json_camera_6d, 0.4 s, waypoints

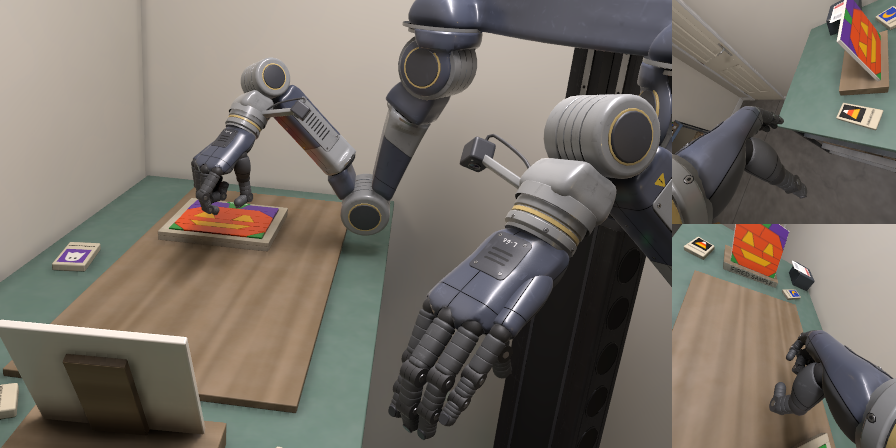R -180 -18 1129, -3 95 30, -59 22 -78, 23, tips 16 20 106, 16 74 108, 7 43 74, -10 40 66, -21 39 59. L 100 135 575, -7 93 35, 80 -16 58, 96, tips 15 12 123, 21 -106 124, 4 -106 125, -13 -107 122, -28 -104 102. Base. Camera 517, 7 -94 -35
{"right": {"position": [-0.180, -0.018, 1.129], "rotation": [0.808, 0.195, -0.556, -0.588, 0.225, -0.777], "gripper": 0.023, "thumb": [0.016, 0.020, 0.106], "index": [0.016, 0.074, 0.108], "middle": [0.007, 0.043, 0.074], "ring": [-0.010, 0.040, 0.066], "little": [-0.021, 0.039, 0.059]}, "left": {"position": [0.100, 0.135, 0.575], "rotation": [-0.600, -0.320, 0.733, 0.797, -0.160, 0.583], "gripper": 0.096, "thumb": [0.015, 0.012, 0.123], "index": [0.021, -0.106, 0.124], "middle": [0.004, -0.106, 0.125], "ring": [-0.013, -0.107, 0.122], "little": [-0.028, -0.104, 0.102]}, "base": [0.000, 0.000, 0.000]}

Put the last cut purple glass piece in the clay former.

{"done": true}
